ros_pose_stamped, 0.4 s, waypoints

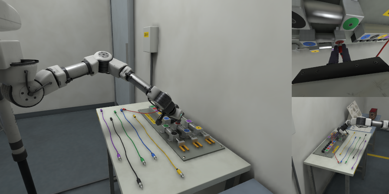R 911 -16 919, 63 32 -71, -43 90 3, 12. Base. Camera 430 -699 1335, 37 87 -33, 92 -39 1
pose: {position: {x: 0.9111, y: -0.0161, z: 0.9192}, orientation: {x: -0.200, y: 0.902, z: 0.096, w: 0.369}}
gripper: {position: 0.0122}
base: {forward: 0.0000, left: 0.0000, turn_left: 0.000}

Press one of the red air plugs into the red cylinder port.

pose: {position: {x: 0.9110, y: -0.0160, z: 0.8998}, orientation: {x: -0.200, y: 0.903, z: 0.095, w: 0.368}}
gripper: {position: 0.0000}
base: {forward: 0.0000, left: 0.0002, turn_left: 0.000}
